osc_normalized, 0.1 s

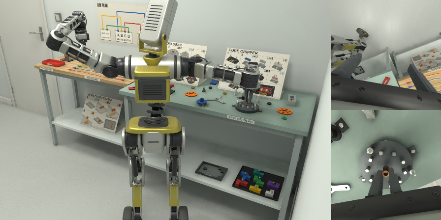R 159 -564 54, 0 1 -100, -75 -66 0, 15. L 285 425 318, 0 0 -100, 91 41 0, 110. Base. Camera -1481 -48 778, 90 -1 -43, -1 -100 0

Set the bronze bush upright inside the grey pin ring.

[0.002, 0.002, -0.015, 0.000, 0.000, 0.000, 0.82, 0.000, 0.000, 0.000, 0.000, 0.000, 0.000, -1.00, 0.000, 0.000, 0.000]
